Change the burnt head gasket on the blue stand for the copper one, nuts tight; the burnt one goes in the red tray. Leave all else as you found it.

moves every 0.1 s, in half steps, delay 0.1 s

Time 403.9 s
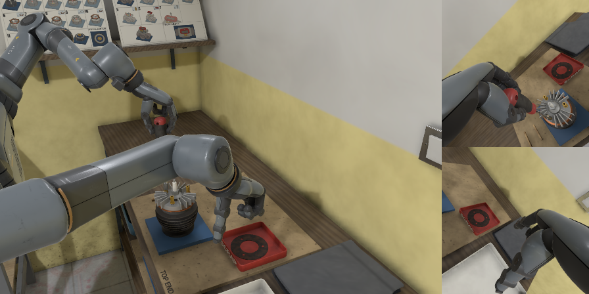C525 R505611402500600500569500573070t517487622i529605624m506543574r487540566e426556320 L454594488499600500402499481025t517474623i526431625m506435624r487460560e358536540

L502498499497592499500t501486496r500499498
L502498499498590501500e510540519
L502498499498592501500e534562525
L501500502498598501500r500498499e554570521
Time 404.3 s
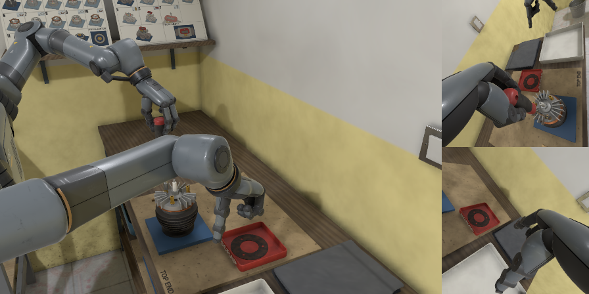C525 R505611402500600500569500573070t517487622i529605624m506543574r487540566e426556320 L454594488500600501413499549025t517474623i526431625m506435624r487459557e355543544

L499500503498606501500
L499498498498614501500
L500498496499616503500
L501498497499594503500e584522471
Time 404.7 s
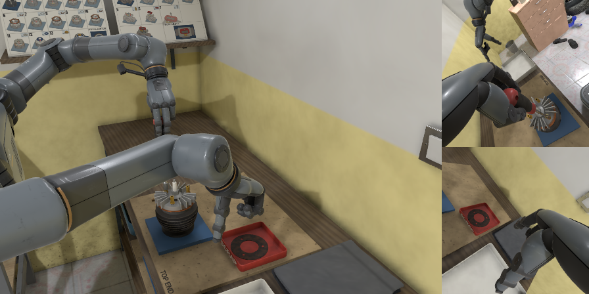C525 R505611403500600500569500573070t517487622i529605624m506543574r487540566e426556320 L454594488501600501473500596025t517474623i526431625m506435624r486457556e369555545

L501498497499550503500
L497498499
Lt500488497i499508498m500503499
L496498502500500500500t500491498i500507499m500502500
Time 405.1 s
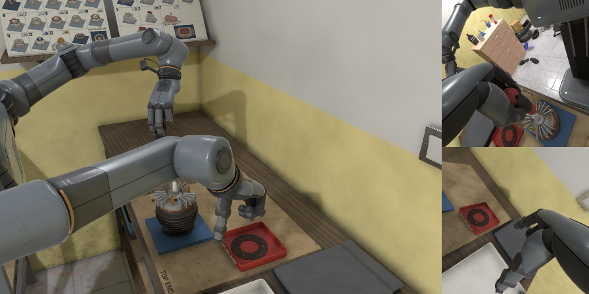C525 R505612402499600500569500573070t517487622i529605624m506543574r487540566e426556320 L454594488500600500516500599025t517474623i526431625m506435624r486457556e380558541

hold
Lm500503499
Lt500495499i500504499m500502499
L500500500500498500500t500499500i500501500m500501500
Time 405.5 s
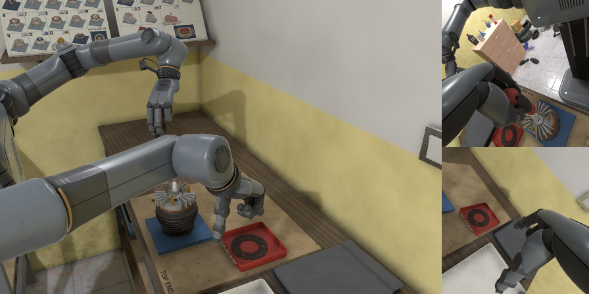C525 R505611402500600500569500573070t517487622i529605624m506543574r487540566e426556320 L454594488500600500516500599025t516474623i526431625m506434624r486457556e380558541

L498500501502476499500t500501500i500499500m500499500
L498500501503430501500t500501500i500498500m500498500
L498498501502396499500t500501500i500497500m500497500e412470526
L496498502499386498500t500502500i500497500m500497500
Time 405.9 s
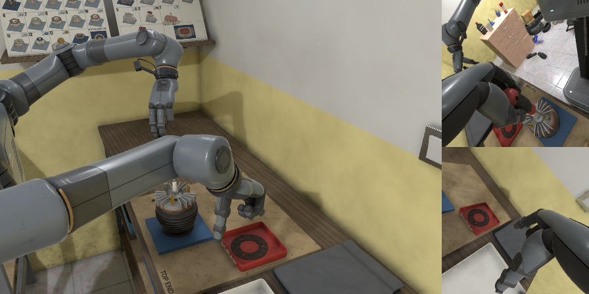C525 R505611402499600500569500573070t517487622i529605624m506543574r487540566e426556320 L454594488500600501492499600029t516476623i526429625m506433624r486457556e375557544

L496498500499388498500t501505500i500496500m500494500r500501503e414452504
L499500498499396498500m500494500r500502506
L501500497501404497500i500499499r500502507
L502500499502406499500r500501506
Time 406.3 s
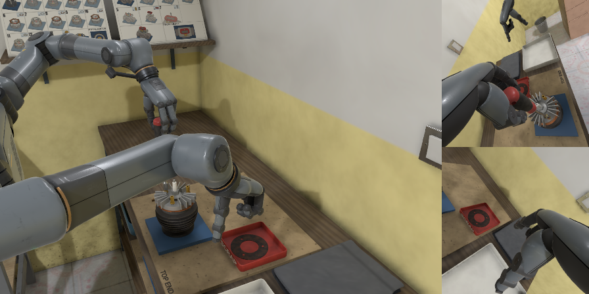C525 R504611403500600500569500573070t517487622i529605624m506543574r487540566e426556320 L453594488499600500422499562038t517480623i526425625m506427624r487458559e357548546

L502500499500406500500r500500504
L500500500499402498500r500500503e524476485
L500500500502392499500
L501500497502384499500e574460461
